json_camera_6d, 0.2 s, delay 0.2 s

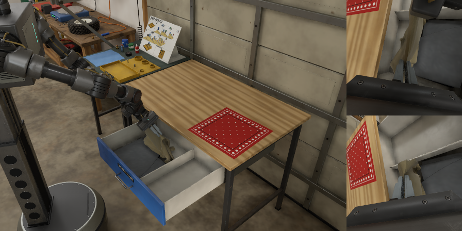R -77 98 1666, 61 72 32, -70 68 -22, 5. L -179 25 1775, 56 71 43, -70 68 -21, 7. Base. Camera 1226, -3 -83 -56
{"right": {"position": [-0.077, 0.098, 1.666], "rotation": [0.375, 0.089, -0.923, -0.697, 0.683, -0.217], "gripper": 0.005}, "left": {"position": [-0.179, 0.025, 1.775], "rotation": [0.444, 0.180, -0.878, -0.697, 0.685, -0.212], "gripper": 0.007}, "base": [0.000, 0.000, 0.000]}

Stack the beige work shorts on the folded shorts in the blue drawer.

{"right": {"position": [-0.107, 0.114, 1.667], "rotation": [0.395, 0.095, -0.914, -0.705, 0.669, -0.235], "gripper": 0.000}, "left": {"position": [-0.210, 0.041, 1.776], "rotation": [0.450, 0.179, -0.875, -0.707, 0.670, -0.227], "gripper": 0.007}, "base": [0.000, 0.000, 0.000]}
